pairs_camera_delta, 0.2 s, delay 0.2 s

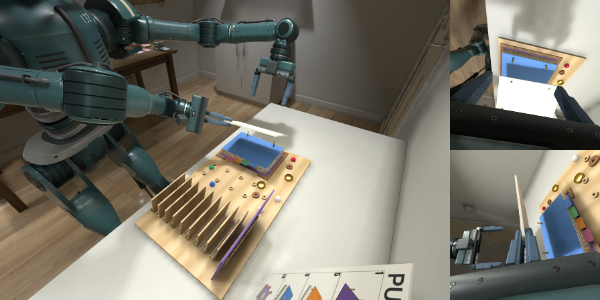R 9 -89 668, 97 22 12, -24 95 20, 4. L 151 -184 744, -21 91 36, 79 37 -48, 110. Base. Camera 522, -2 -77 -63

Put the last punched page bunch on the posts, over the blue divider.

R: position x=-2 y=+34 z=+55 rotation rx=+15.6 ry=+8.6 rz=-4.4 grip=-4 | L: position x=+0 y=-1 z=-1 | base forward=+0 left=+0 turn_left=+0.0
